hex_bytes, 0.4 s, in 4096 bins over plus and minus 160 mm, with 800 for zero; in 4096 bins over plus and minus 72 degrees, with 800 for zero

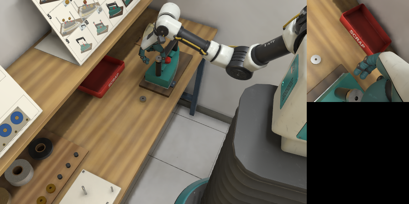R 15 873 896, 27 96 -5, -94 28 18, 55, tips 22 12 124, 24 82 125, 6 82 125, -10 40 66, -21 39 59. Base. Camera 1035, 1 79 61, 100 -1 0

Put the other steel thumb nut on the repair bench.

7F67B177767A8067FF6BA7B880C8008008008008008008008008008008008008007FE7FC800
